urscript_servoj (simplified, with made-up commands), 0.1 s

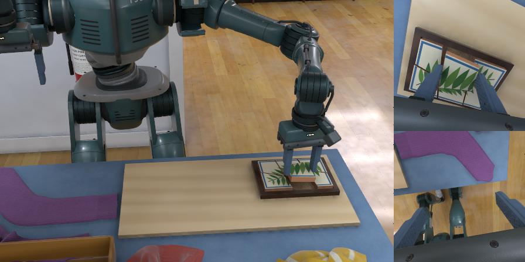R joints 118 56 -91 116 -65 103 -117, 366 -226 270, 0 0 -100, 0 -100 0, 110. L joints 70 55 -65 77 77 -95 21, 524 391 69, 0 -1 -100, 4 -100 1, 53. Torso joints 376. Base. Camera 1341 16 738, -83 14 -55, 17 99 -1
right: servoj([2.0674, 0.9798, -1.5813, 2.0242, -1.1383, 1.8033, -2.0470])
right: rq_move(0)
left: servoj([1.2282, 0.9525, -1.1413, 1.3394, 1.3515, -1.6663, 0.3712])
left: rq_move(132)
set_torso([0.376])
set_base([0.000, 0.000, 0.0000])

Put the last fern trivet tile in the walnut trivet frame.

left: servoj([1.2220, 0.9538, -1.1488, 1.3252, 1.3405, -1.6428, 0.4266])
left: rq_move(160)
